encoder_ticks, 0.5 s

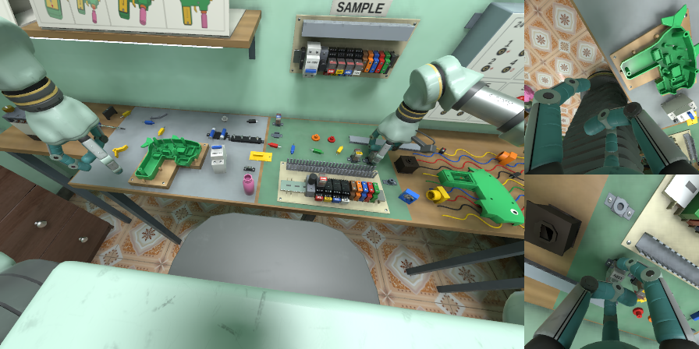R joints 88 50 -88 93 -127 111 97, 525 -308 34, 0 0 -100, 0 100 0, 28, tips 0 26 109, 19 7 150, -19 7 150. L joints 141 80 -123 126 -116 123 2, 324 401 147, 0 0 -100, 100 0 0, 60, tips 0 -28 106, 38 -22 147, -37 -22 146. Torso joints 250. Base. Head 7 55. Camera 96 10 476, 57 7 -82, 12 -99 0
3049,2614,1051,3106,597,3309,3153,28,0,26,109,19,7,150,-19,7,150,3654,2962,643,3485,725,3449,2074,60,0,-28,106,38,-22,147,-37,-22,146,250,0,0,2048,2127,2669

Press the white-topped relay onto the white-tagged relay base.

3121,2621,1058,3186,610,3391,3185,13,0,26,109,2,5,144,-5,4,145,3655,2963,644,3486,724,3450,2074,60,0,-28,106,38,-22,147,-37,-22,146,250,0,0,2048,2127,2669
